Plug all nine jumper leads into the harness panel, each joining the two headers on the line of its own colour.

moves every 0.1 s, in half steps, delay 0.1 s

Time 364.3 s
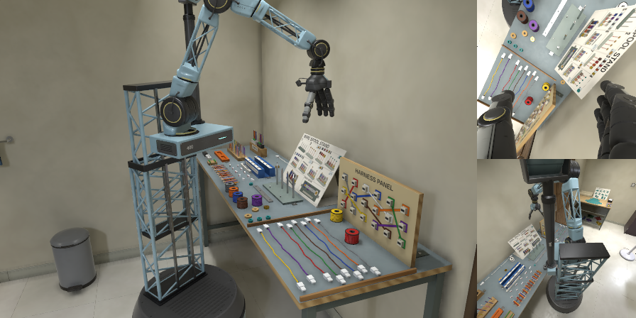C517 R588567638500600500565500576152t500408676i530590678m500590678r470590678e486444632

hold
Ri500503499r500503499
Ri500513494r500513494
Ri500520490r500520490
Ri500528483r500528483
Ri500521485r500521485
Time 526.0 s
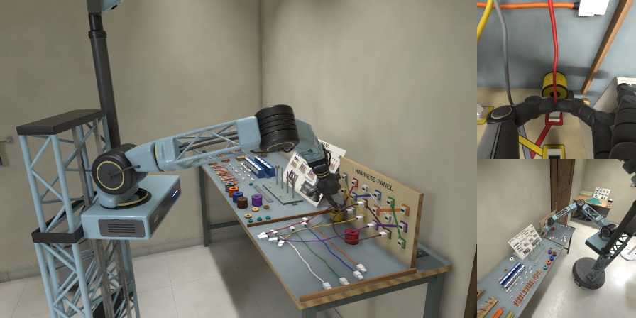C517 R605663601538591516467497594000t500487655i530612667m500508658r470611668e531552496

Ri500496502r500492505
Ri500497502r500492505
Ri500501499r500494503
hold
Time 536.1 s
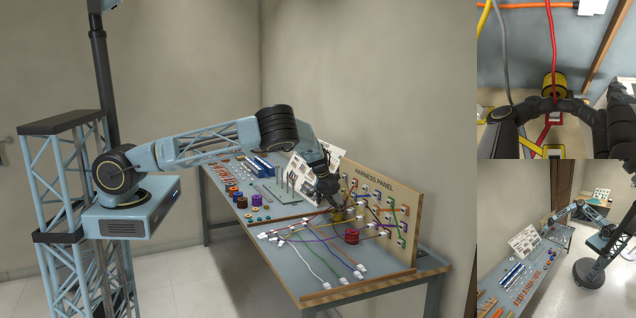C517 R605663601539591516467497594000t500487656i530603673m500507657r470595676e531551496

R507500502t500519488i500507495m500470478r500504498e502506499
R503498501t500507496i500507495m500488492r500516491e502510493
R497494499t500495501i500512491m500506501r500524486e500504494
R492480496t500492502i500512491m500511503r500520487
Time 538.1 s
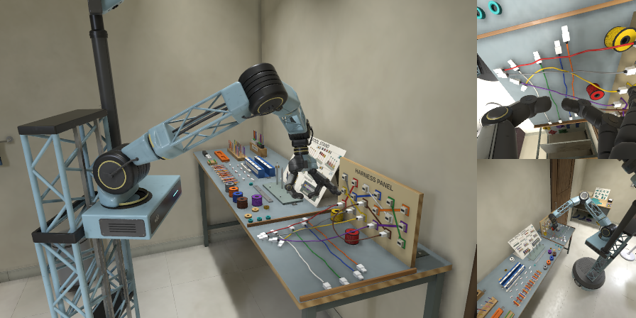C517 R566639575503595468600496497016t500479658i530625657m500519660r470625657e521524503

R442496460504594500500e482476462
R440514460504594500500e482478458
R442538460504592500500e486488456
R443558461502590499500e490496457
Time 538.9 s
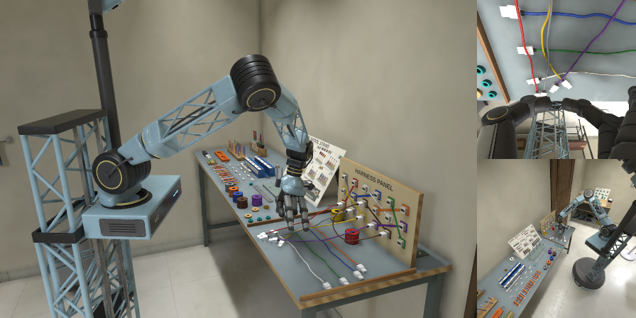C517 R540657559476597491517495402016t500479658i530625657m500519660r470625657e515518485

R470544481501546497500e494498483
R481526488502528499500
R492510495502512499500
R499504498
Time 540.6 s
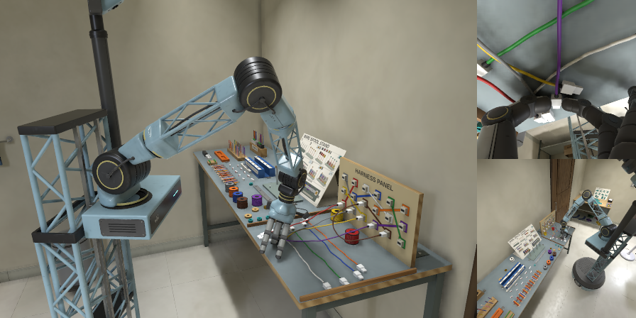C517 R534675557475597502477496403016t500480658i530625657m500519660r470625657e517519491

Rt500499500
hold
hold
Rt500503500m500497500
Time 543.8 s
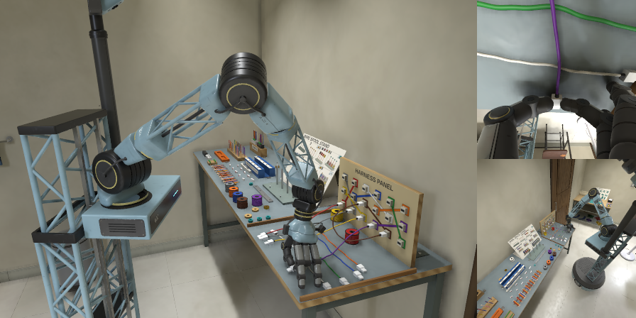C517 R545674508481597484539493408010t500483658i530599674m500516660r470599675e507516468

Ri500499500m500501500
R500502500t500499500i500499500
R500496500t500498500m500502500
R501482502t500496500i500499501m500504500
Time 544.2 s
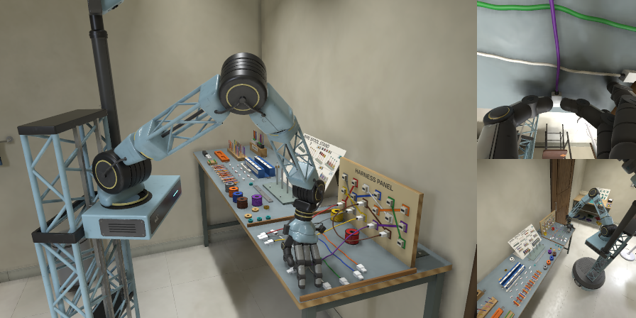C517 R545673507480597485539494408012t500482658i530599673m500517660r470599675e507516467

R496470506t500493500i500504498m500506500r500508495
R484462527500500504500t500492500i500517490m500507500r500514491
R469462554496498508500i500520488r500519487e497480527
R454476583495496510500i500517489r500515489e514492544
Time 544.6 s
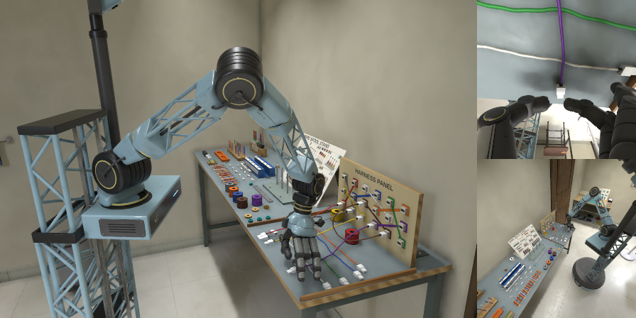C517 R542666513478596485540495408026t500474658i530613666m500524660r470612667e505512469

R444492596494496513500i500510492r500511491e527504560
R441502605494496513500r500507494e535512572
R439504606494496513500i500503497e535520572
R444504596494498513500i500503497
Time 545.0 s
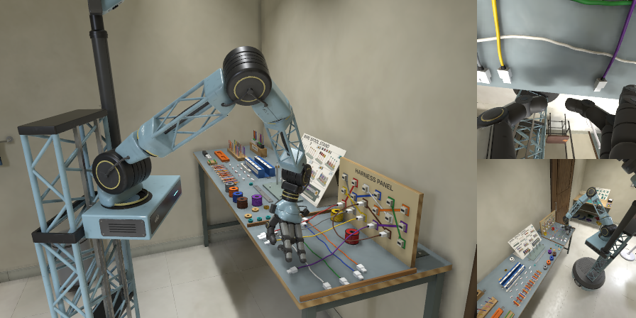C517 R531665532471594481543494410029t500473658i530620661m500525661r470623658e509512480

R453504579496498512500i500503497
R467502559496498508500i500503497
R478500538498498505500i500503497
R487500518i500503497e507510508
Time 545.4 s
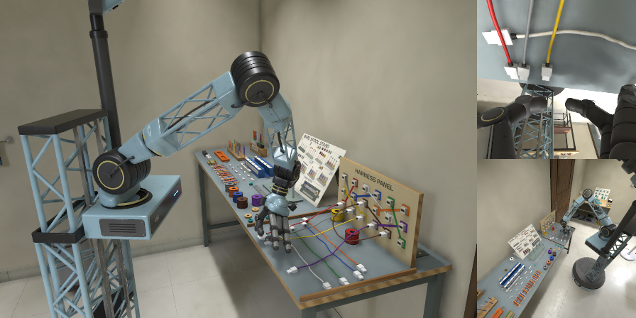C517 R522666547466591476545494411029t500472658i530618662m500525661r470624657e515516493

Ri500503497
Ri500503497
hold
R505500502i500505496
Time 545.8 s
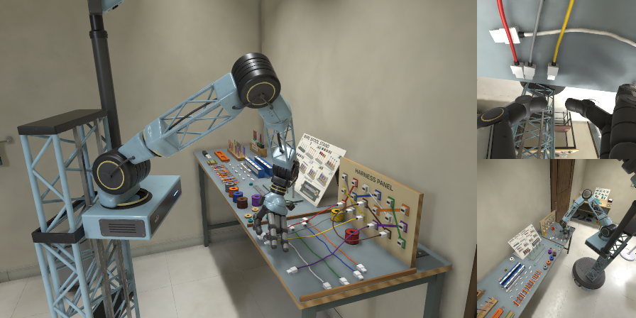C517 R521666548465590476545494411029t500472658i530616665m500525661r470624657e516517494

R526506512500506500500i500506495
R549512522500510500500i500505496
R561522526500512500500i500505496e526542512
R558528523500512500500i500505496e527548509
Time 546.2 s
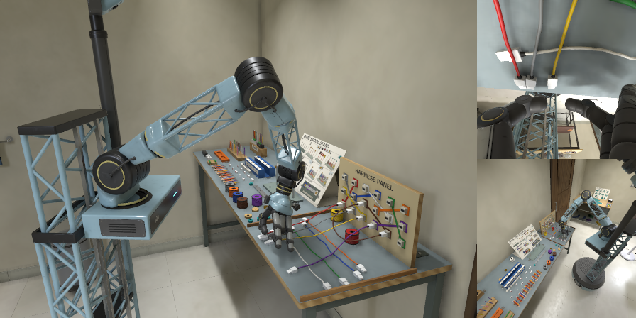C517 R528668551463590478541494409029t500472658i530619662m500525661r470624657e518519495

R540534515500508500500i500505496
R521536509500504500500
R503530503
R495520498i500502498
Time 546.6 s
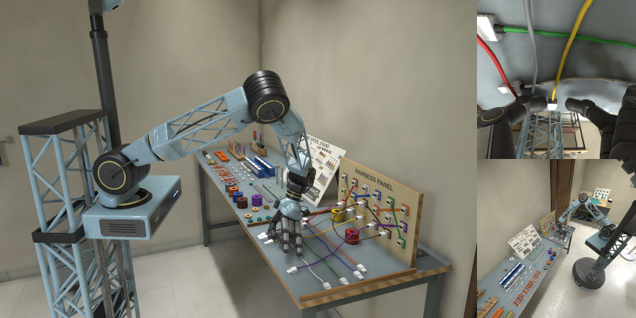C517 R535675555461590480536494407029t500472658i530623658m500525661r470624657e523529498

R485510493i500502498
R475508490t500501500i500502498
R472508489
R475508490i500502498e499500485
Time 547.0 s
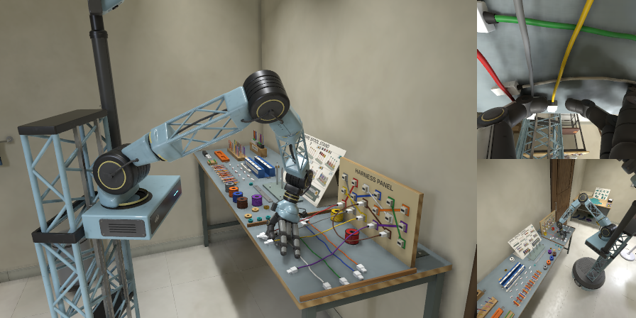C517 R532676553463591480536494407028t500474657i530625657m500525661r470624657e522528498

R480508492t500499502i500502498
Rt500498502
Rt500497503i500502498
hold
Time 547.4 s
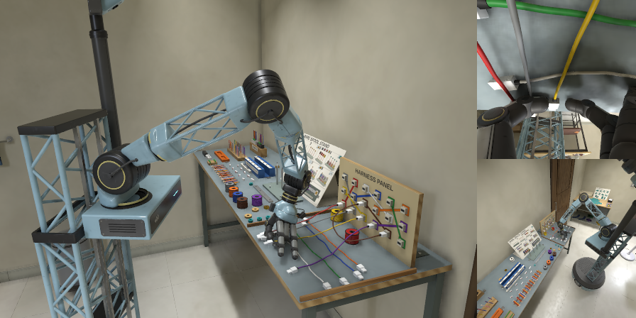C517 R531676553462591481535495406027t500475656i530626656m500525661r470624657e522528496

Rt500496503i500502498
R490508497497498499500t500500502i500499500m500498499
R484506497499498492500t500504502i500499501m500494500
R480504497499496485500
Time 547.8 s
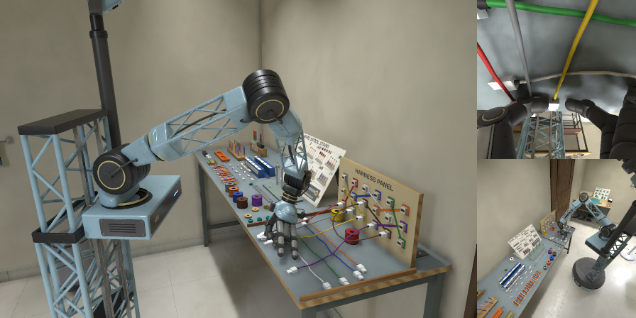C517 R530676553464591482534495406024t500476657i530624658m500523660r470624657e521527496

R482510496498496488500t500503501m500495500
R485516495t500502502m500495500
R489520493t500502502m500495500
Rt500497502m500499500
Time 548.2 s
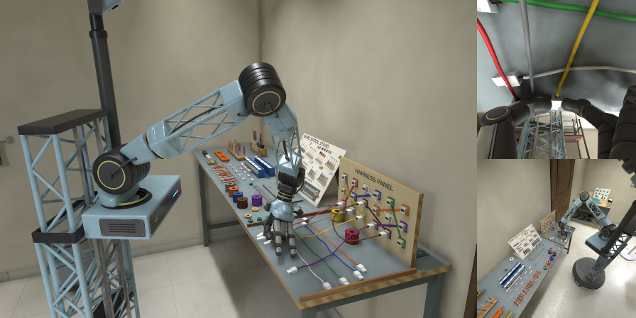C517 R529676554468593483534494406014t500480656i530624657m500517661r470624657e520523497

Rt500508497i500498501m500484491r500497502
Rt500517491i500495504m500470479r500493506
R489514493t500524486i500492507m500462469r500492506
R491508493t500524486i500492507m500463471r500492506
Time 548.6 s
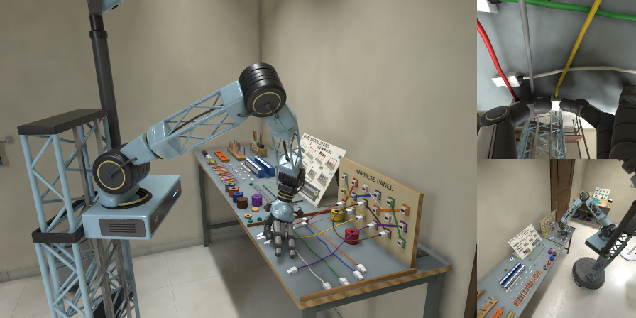C517 R529676554469593483534494406011t500480655i530620662m500515659r470618662e520523497

R491498493i500491507r500492506
R491484493t500525485i500491506m500462470r500492505
R492470496t500525484i500493505m500461468r500492505e488478496
R496460500r500492505e484474491
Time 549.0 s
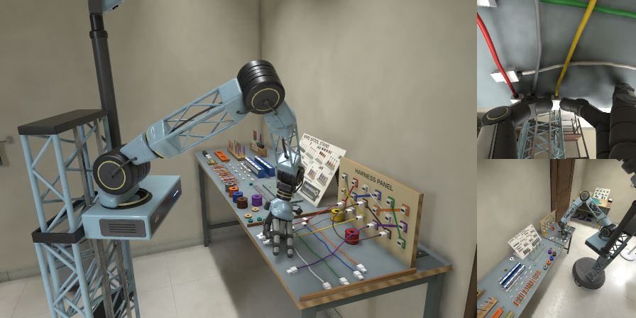C517 R528672553469593481535492407010t500482657i530607671m500515661r470608669e518520497

R497460499t500522486i500500499m500464472r500492505
R498468501t500519488i500498501m500468476r500492504
R500482500t500516491i500497502m500472481r500491504
Rt500513493i500501500m500477486r500491504
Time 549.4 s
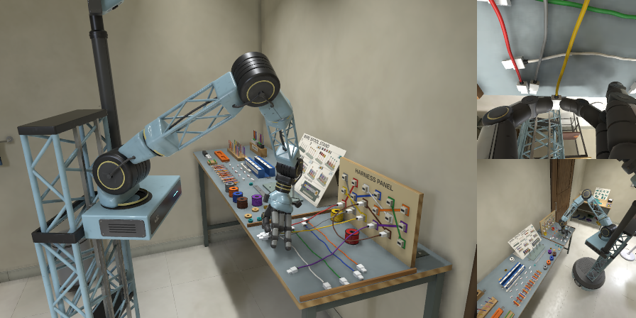C517 R528666553469593480535492407010t500482657i530601675m500515661r470598674e515516496

Rt500512493i500504497m500479487r500493503
R500500500t500513492i500505497
hold
Ri500510494r500507497
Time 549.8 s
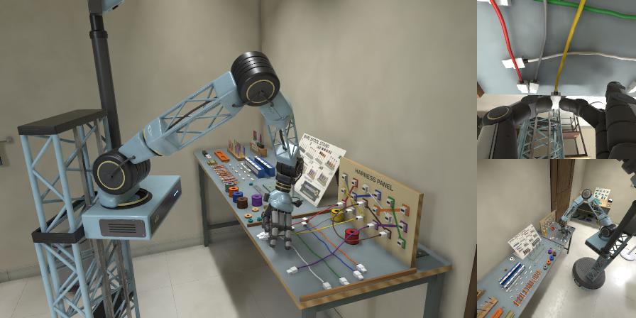C517 R528666553469593480535492407010t500481658i530603673m500514661r470592677e515516496

Ri500510493r500519490
Ri500511492r500524486
Ri500510492r500522486
Ri500510492r500516489
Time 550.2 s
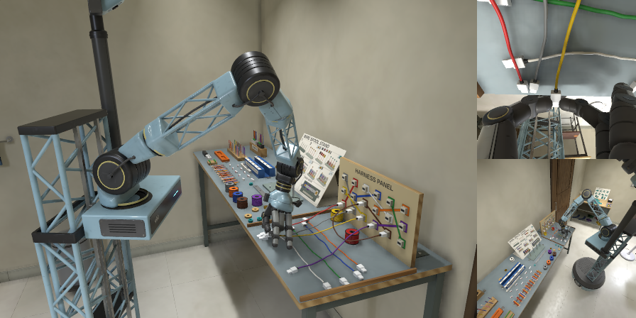C517 R528666553469593480535492407010t500481658i530611668m500514661r470612666e515516496

Ri500509493r500511491
Ri500509493
Ri500509492
Ri500508493
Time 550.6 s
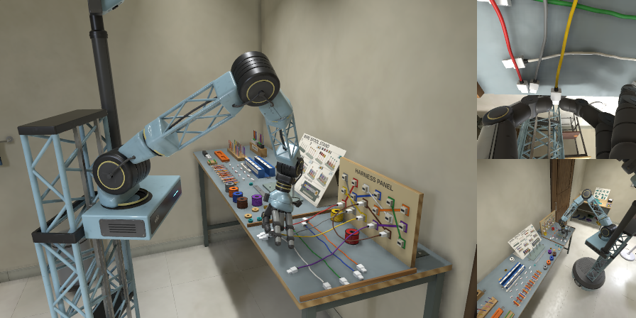C517 R528666553469593480535492407010t500481658i530620662m500514661r470625656e515516496

hold
hold
hold
hold
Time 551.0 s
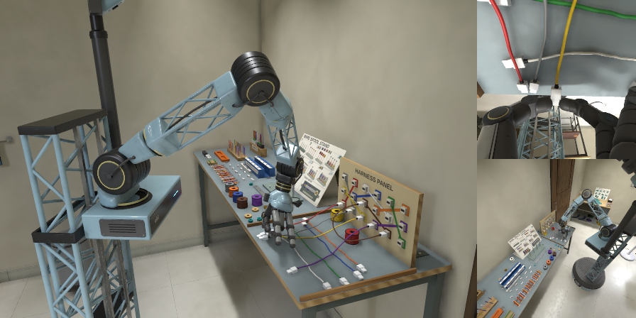C517 R528666553469593480535492407010t500481658i530626656m500514661r470626655e515516496

hold
hold
hold
hold
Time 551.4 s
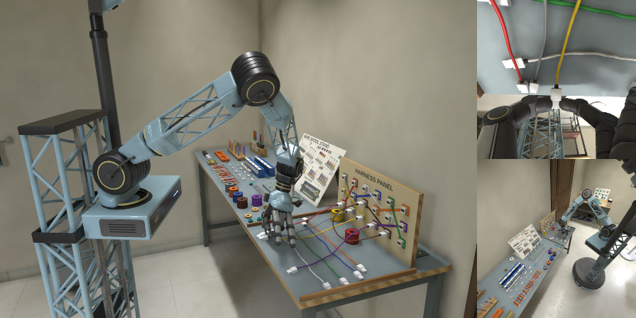C517 R528666553469593480535492407010t500481658i530626656m500514661r470626655e515516496

hold
hold
hold
R502506489500504504500
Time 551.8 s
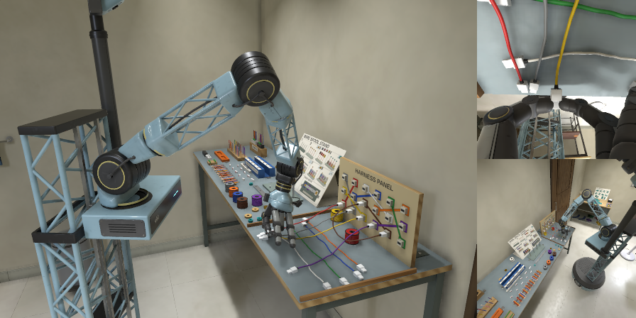C517 R528666553469593480535492407008t500483656i530626656m500514660r470626655e515516496

R504516477501506508500
R507526472500508511500
R505532475499508509500e519540476
R503534486500504506500e518534485
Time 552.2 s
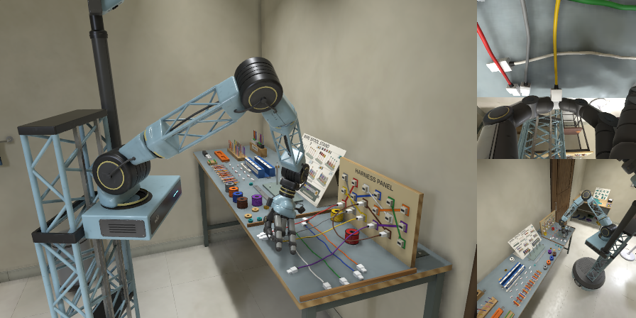C517 R529670548462591482531494405008t500483656i530626656m500514660r470626655e518522492

R500530494e514524497
R499516498e507512502
R500506500499500498500
hold
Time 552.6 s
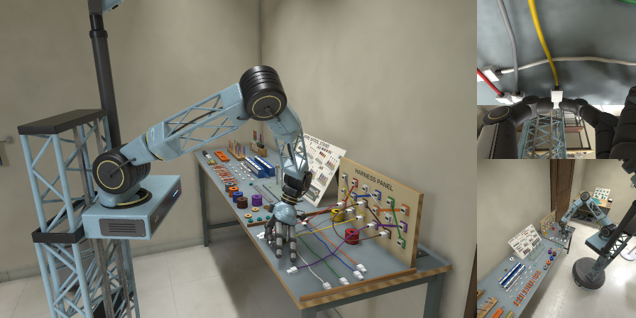C517 R529674547461590482531494405007t500483656i530626656m500514660r470626655e520525492

hold
Rt500508496m500485491
R500502500t500503499m500494498
Rt500499500m500499500
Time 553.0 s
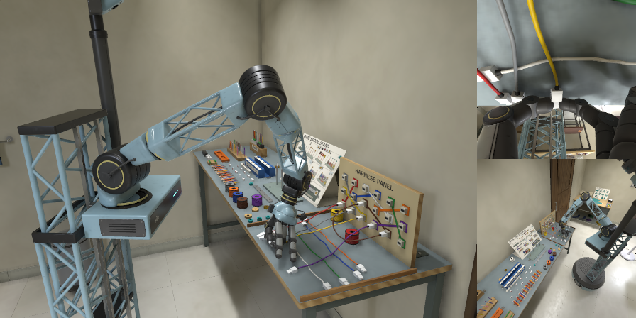C517 R529674547462591482531494405008t500483656i530626656m500514661r470626655e520525492

R500504500m500500499
R502502499m500500499
R504502500t500499499m500500499
R510502503t500497499m500502499
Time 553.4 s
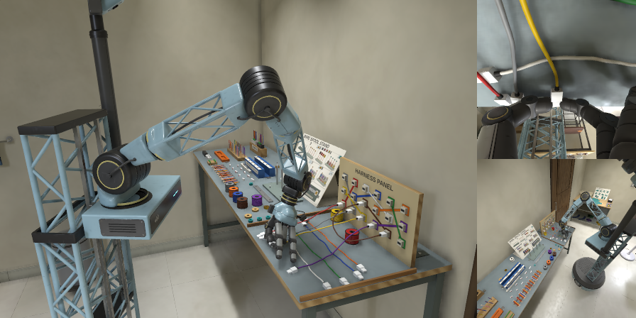C517 R529675547461591482530494405011t500481657i530626656m500516661r470626655e520525492

R513506506t500492500m500508499
R512510504t500491501i500499501m500509499r500499501
R505514502t500495502m500505500
Rt500499501
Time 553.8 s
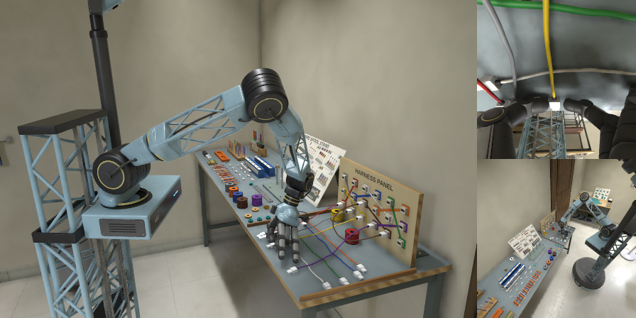C517 R532676548461590482530494405025t500475656i530626656m500523660r470626656e521527493

Rt500499502m500499500r500499501
Rt500499503
Rt500498503
Rt500502501i500498502m500496498r500499501
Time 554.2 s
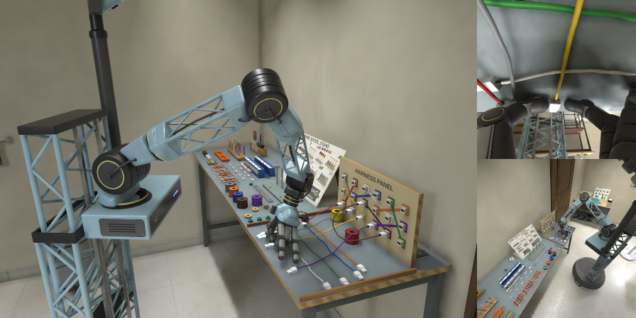C517 R532676548462591482531494405024t500475656i530626656m500523660r470625657e521527493

R495504498t500510497i500495504m500483492r500495505
R490502497t500519491i500492507m500470481r500493506
R491506499t500524487i500492507m500466476r500493506
R494510500m500469478r500492506
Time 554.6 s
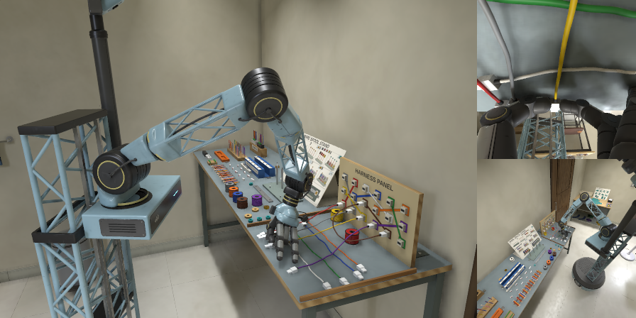C517 R531676548462591482531493405012t500480656i530624657m500515656r470619662e521526494

Rt500524486i500493506m500467478r500492506
Rm500466477r500492506
Ri500493506m500466476r500492505
Rt500523485i500493506m500466475r500492505
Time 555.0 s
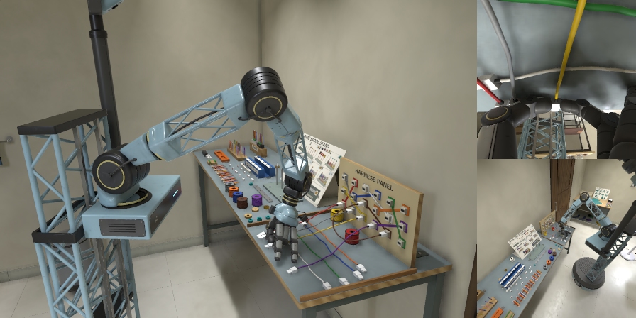C517 R531676548462591481530493405012t500481656i530624658m500516658r470609669e521526494

R497508499i500493506r500493504
R497504499i500492506r500493504
R497492499i500491507e499502485
R496480500
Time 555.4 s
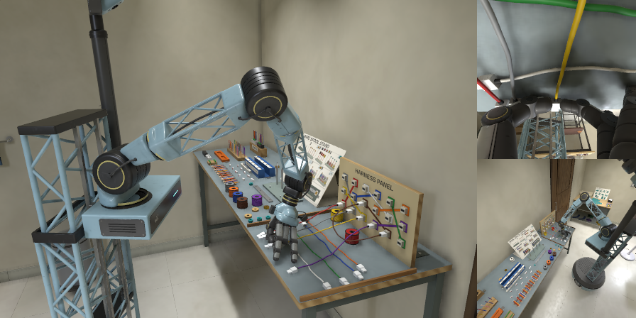C517 R531676548462591481530493405011t500481657i530622660m500516658r470602673e521526494

R497464499i500492506m500466473r500497501
R499456498t500522485i500492506m500467475r500497501
R500460500t500519487i500492505m500471479r500495502
R498470501t500517488i500492505m500477486r500491504e490486491
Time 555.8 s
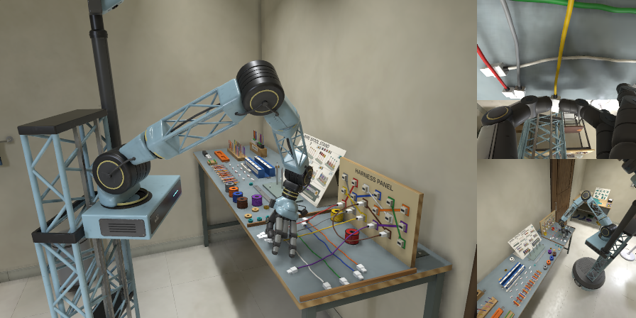C517 R530669547462591482530494405008t500480660i530611668m500511654r470598675e518522492

R500484500t500518489i500492505m500493504r500491504
R499494498t500513493i500492505m500502512r500494502
Rt500515491i500492505m500498510r500499500
Rt500504499i500522484m500512517r500536478
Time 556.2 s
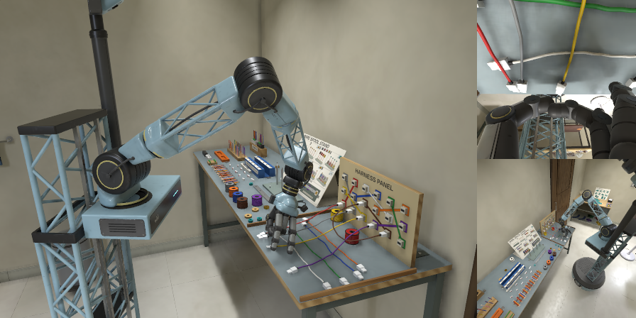C517 R530666548461591482530494405000t500484660i530601674m500497644r470589679e517519491

Rt500507498m500510516r500536478
Rt500512493i500504497m500505511r500503498
Ri500505496r500498501
Rt500513490i500507494r500509492
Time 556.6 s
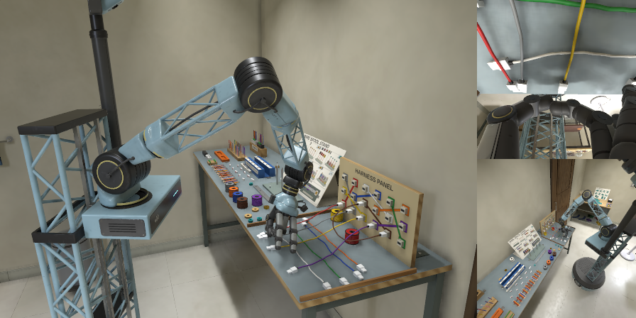C517 R530666548461590482530494405000t500483663i530616664m500499649r470610668e517519491

Rm500503507
hold
Ri500502498
hold
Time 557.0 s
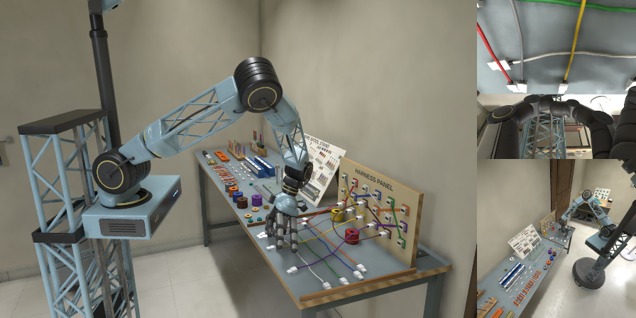C517 R530666548461590482530494405000t500483663i530625656m500499649r470625656e517519491

hold
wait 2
R501502497500502500500t500503494i500501499m500512511r500499501
R502506495500504500500t500500495m500516511
R503510490500506500500t500497495m500519511
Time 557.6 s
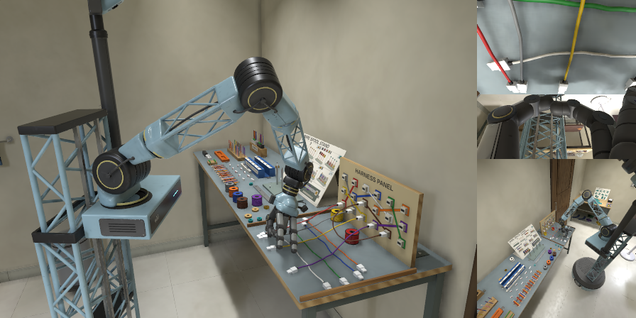C517 R530666547461590483529494405000t500484660i530624658m500507656r470625656e517520490

R504510488500506500500t500492498m500515504
R503512486500508500500t500492499
R504512488500510500500m500505500
R504512488500508500500
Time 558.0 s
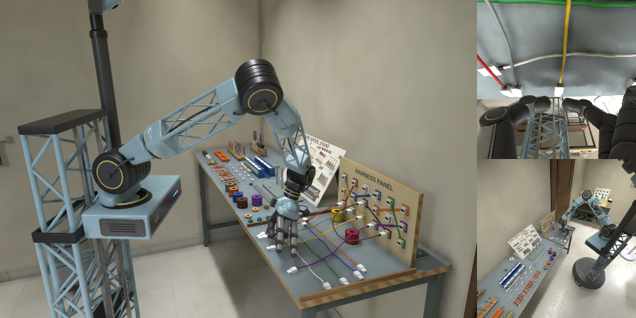C517 R531669545460590485524494403022t500477658i530624658m500522660r470625656e517521489

R503510490500506500500
R500516496
R497522499
R496526500e510520498
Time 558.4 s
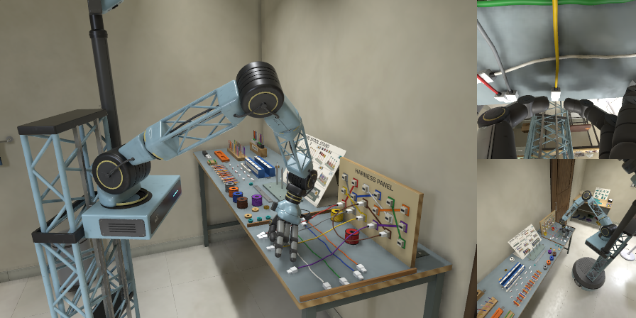C517 R531672543459590486521494402023t500476658i530624658m500522660r470625656e518523488

R495526498
R497522497
R498516501
R498510501
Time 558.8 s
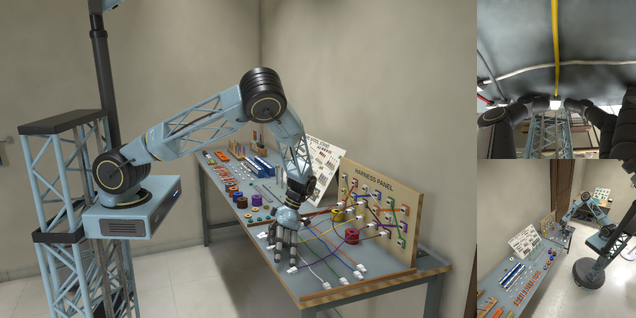C517 R531676543459590486521494402023t500476657i530624657m500522660r470625656e520526488

Ri500498501
Rt500498502i500498501
Ri500498502
Rt500500502i500501499m500498500
